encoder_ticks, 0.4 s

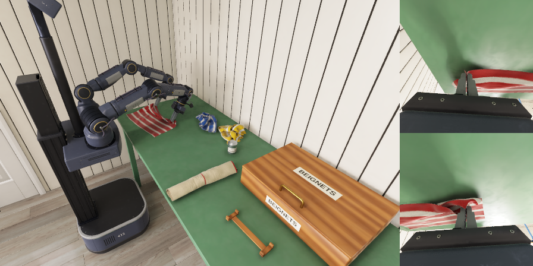R joints -12 80 0 35 -10 102 19, 541 -56 44, -55 0 -83, 1 -100 0, 2. L joints -2 71 -17 45 -5 97 -1, 540 239 44, -55 -1 -83, 1 -100 0, 2. Torso joints 509. Base. Camera 19 -1288 794, 43 72 -55, 85 -52 -1
1912,2959,2048,2451,1936,3206,2260,2,2026,2852,1851,2558,1993,3155,2034,2,509,0,0,2048

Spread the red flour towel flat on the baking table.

1920,3036,2044,2317,1936,3277,2248,0,2044,2909,1854,2465,1995,3207,2027,0,509,0,0,2048
